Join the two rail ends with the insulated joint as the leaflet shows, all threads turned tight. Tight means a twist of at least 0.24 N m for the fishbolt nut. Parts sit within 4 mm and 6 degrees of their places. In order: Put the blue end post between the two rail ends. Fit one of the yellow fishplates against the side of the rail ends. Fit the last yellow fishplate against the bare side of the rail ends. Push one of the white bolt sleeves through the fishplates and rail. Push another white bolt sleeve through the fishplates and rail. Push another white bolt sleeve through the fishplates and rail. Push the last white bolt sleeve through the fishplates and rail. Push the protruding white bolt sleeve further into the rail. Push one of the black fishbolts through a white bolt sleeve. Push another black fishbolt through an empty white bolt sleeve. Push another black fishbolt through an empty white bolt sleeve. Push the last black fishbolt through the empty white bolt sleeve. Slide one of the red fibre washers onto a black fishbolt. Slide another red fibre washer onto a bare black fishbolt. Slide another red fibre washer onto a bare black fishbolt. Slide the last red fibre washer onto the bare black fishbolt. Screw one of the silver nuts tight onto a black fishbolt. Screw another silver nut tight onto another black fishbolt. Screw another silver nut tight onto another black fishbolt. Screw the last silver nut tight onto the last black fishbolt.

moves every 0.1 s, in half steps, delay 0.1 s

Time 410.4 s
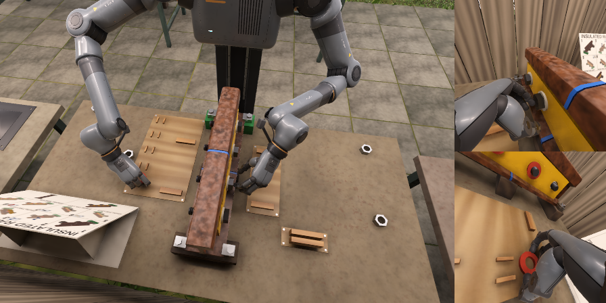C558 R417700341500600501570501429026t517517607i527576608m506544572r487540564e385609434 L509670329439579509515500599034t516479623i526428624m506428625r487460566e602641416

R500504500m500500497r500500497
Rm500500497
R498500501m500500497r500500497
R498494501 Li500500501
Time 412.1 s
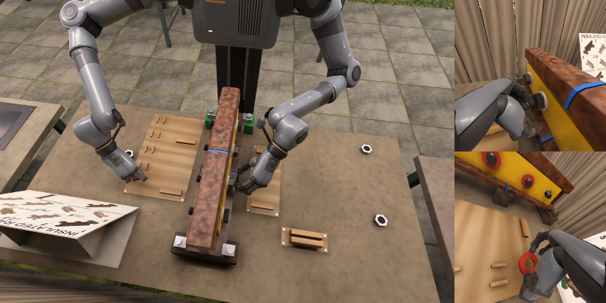C558 R417690341501600501570500428026t517517608i527575609m506545564r487542557e383604435 L509670329439579509515500599034t516479623i526428625m506428625r487460566e602641416

R516460479509512480500e502492486 L529488483
R523442473516516471500e503494480 L531488469
R532424465519520459500e505498479 L519492451
R538414458523524452500e509502473 L501500438
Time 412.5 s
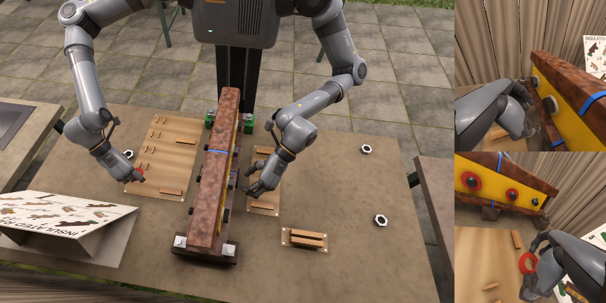C558 R421680337518598509562495422026t517517608i527575609m506545564r487542557e383603433 L515668325439579509515500599035t516479623i526428625m506428625r487460566e606637415

R538410456524528448500e509502471 L486502424
R539416454524528448500e511506472 L483504419
R541434453526528445500e518520471 L485504430
R545454452527530441500e522530469 L484504449
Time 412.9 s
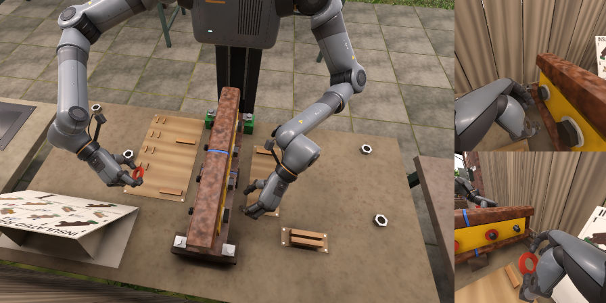C558 R431661327555582517542490410026t517517608i527575609m506545564r487542557e385603427 L512668309439579510516500599035t516479623i526427625m506428625r487460566e600636403

R547484452528532439500 L476506471
R547508452525532440500 L469508490
R547534454525532442500 L471508501
R546546458525532444500 L479504503
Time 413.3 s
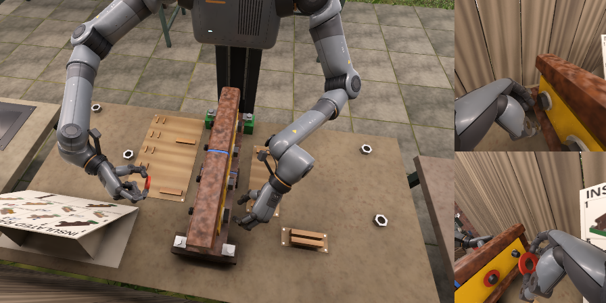C558 R442658317588546513516497401026t517517608i527575609m506545564r487542557e391612420 L507670303439579510516500599035t516479623i526427625m506428625r487460566e594636396

R545554460524528448500 L489500503
R542552463523526452500
R540546471518522461500e559554486 Li500501500
R535536478513516472500
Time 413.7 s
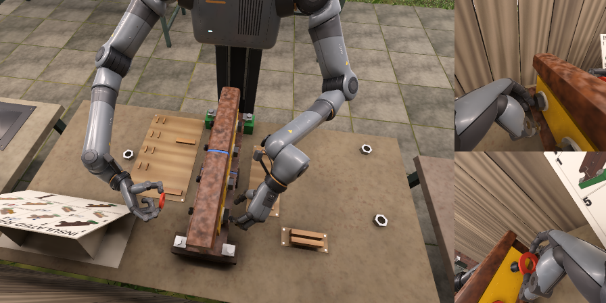C558 R453668308600509499498513401026t517517608i527575609m506545564r487542557e404626415 L505670304439579509515500599035t516479623i526427625m506428625r487460566e592637396

R533522486508510485500
R529510493
R517504498500502500500
hold
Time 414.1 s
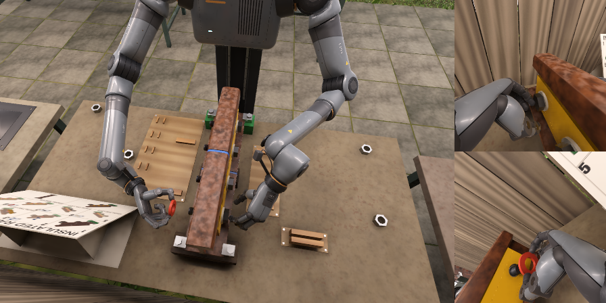C558 R460671305600500493494518402026t517517608i527575609m506545564r487542557e412632413 L505670304439579509515500599034t516479623i526428625m506428625r487460566e592637396

hold
hold
R509500498
R519500497
R531500493
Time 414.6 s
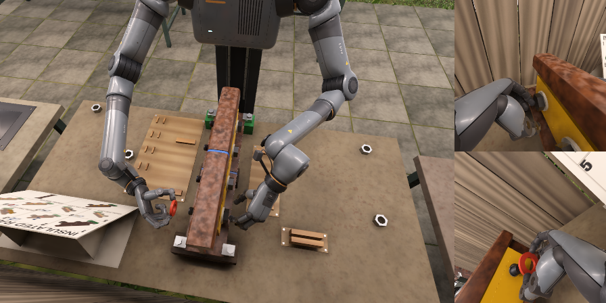C558 R461672305600500493493518402026t517517608i527575609m506545564r487542557e412632413 L505670304439579509515500599034t516479623i526428625m506428625r487460566e592637396

R537502493500500502500
R536502495
R532500496
R524498496
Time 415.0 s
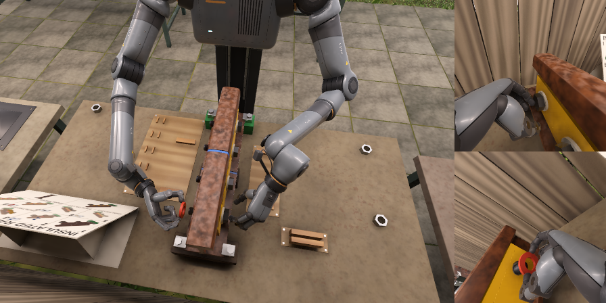C558 R468672303600501493493517402026t517517608i527575609m506545564r487542557e414633412 L505670304439579509515500599034t516479623i526428625m506428625r487460566e592637396

R517498498 Li500501499
R511500499
R506500500
R504500499
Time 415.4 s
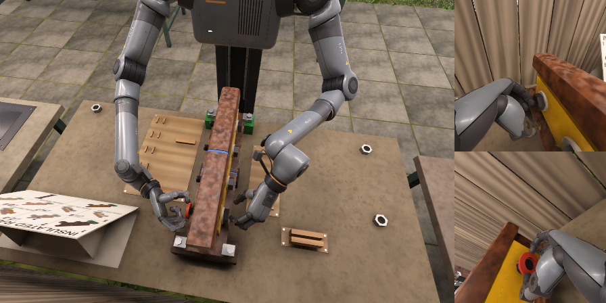C558 R472672303600501493493517402026t517517608i527575609m506545564r487542557e416634411 L505670304439579509515500599034t516479623i526428624m506428625r487460566e592637396

R502500500
Li500500501
hold
hold
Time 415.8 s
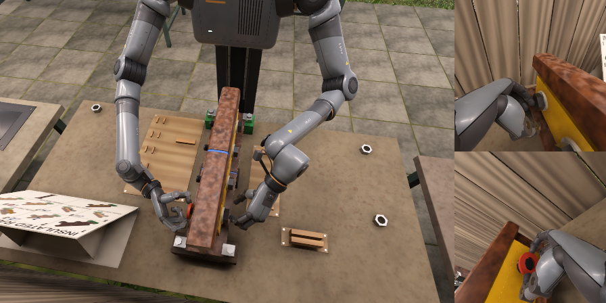C558 R472672303600501493493517402026t517517608i527575609m506545564r487542557e416634411 L505670304439579509515500599034t516479623i526428624m506428625r487460566e592637396

R502500500
R506500500
R513500499
R515500498
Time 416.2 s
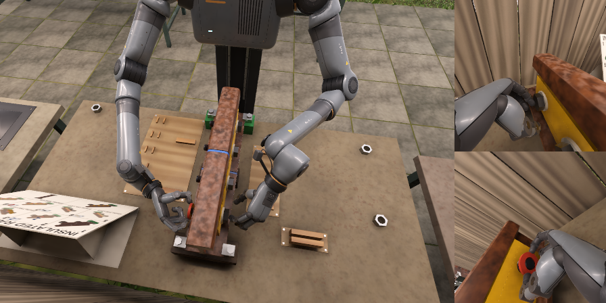C558 R473672303600501493493517402026t517517608i527575609m506545564r487542557e416634411 L505670304439579509515500599034t516479623i526429625m506428625r487460566e592637396

R515500498
R513500497 Li500499500
R513500497t502506498r500501500
R511500499
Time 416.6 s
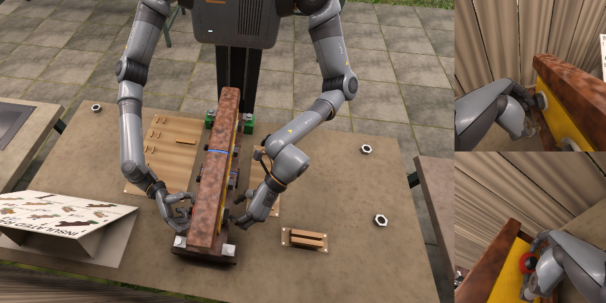C558 R477672302600501493493517402026t517517608i527575609m506545564r487542557e418634411 L505670304439579509515500599034t516479623i526428625m506428625r487460566e592637396

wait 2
Rt501503500i500497500
Rt499500500i500499500
Rt500499500i500501500
Rt500498500i500502500 Li500499500
Rt500497500i500503500
Rt500497502i500504502
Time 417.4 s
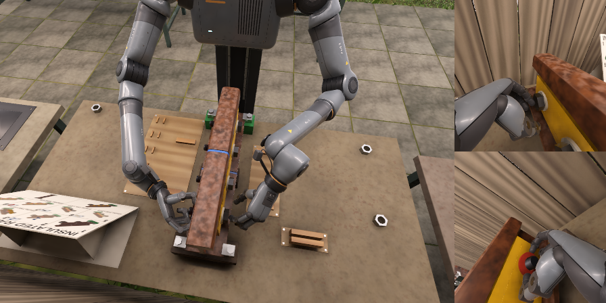C558 R477672302600501493493517402027t517516608i527576609m506545564r486543557e418634411 L505670304439579509515500599034t516479623i526428625m506428625r487460566e592637396

Rt500494506i500507507m500499504r500498504 L498500500
Ri500508508m500499507r500499505
R504498499i501509508m500498507r500499505
Rt500499502i501512507m500500506r500499505 Li500499501
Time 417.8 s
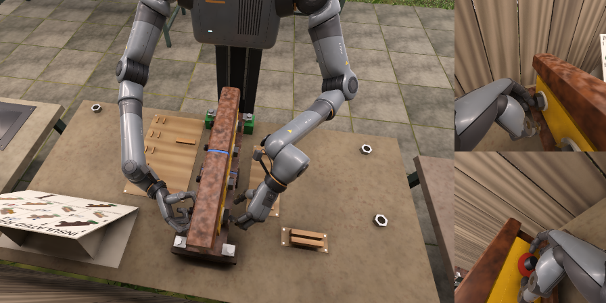C558 R476672302600501492492517402033t517511613i527576612m506544567r487541560e418634411 L505670304439579509515500599034t516479623i526428624m506428625r487460566e592637396

R507498498i501514505m500501505r500499505
R498496501i501515504r500499504
R483496504i501514502e486490498 L500502500
R461496507i501509500m500500501
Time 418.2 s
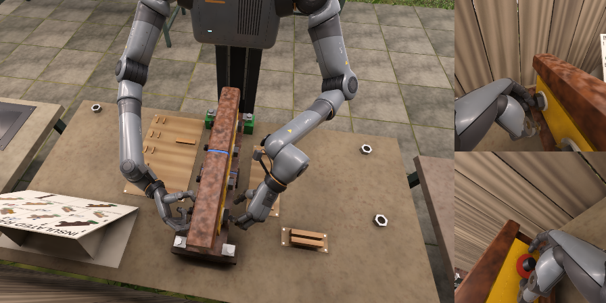C558 R474672302600501492492517402038t517510614i527584618m506544574r487540566e417634412 L505670304439579509515500599034t516479623i526428625m506428625r487460566e592637396

R449496508i500499499 L498500500500500500500i500499500
R452496509i499493498 L496498501i500500499
R470498505i499492498
hold
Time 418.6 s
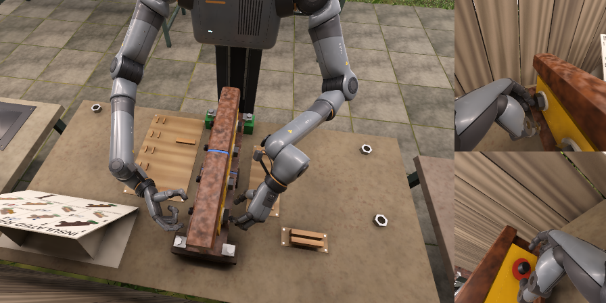C558 R466671304600501493493517402040t517510615i528589618m506544575r487540566e413633413 L505670304439579509515500599035t516479623i526427625m506428625r487460566e592637396

Ri500497499 Li500501500
hold
hold
Ri500501501
Rt500495504i500506505m500501511 Li500501500
